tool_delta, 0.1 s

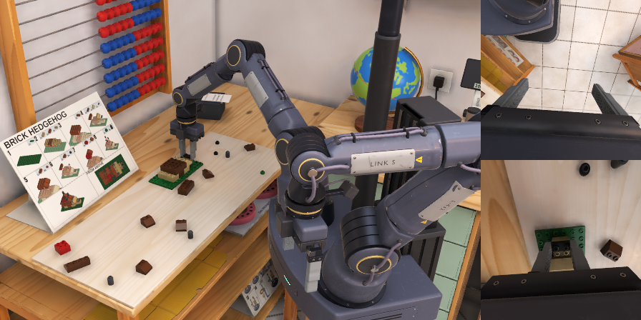R -169 970 1721, 0 100 0, 87 0 -49, 31. L 119 683 805, 0 100 0, 26 0 -97, 110. Base. Camera 1021, 1 50 87, 100 -1 0

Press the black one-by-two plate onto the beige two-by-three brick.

R500500505500500500469 L500500500 B500500500
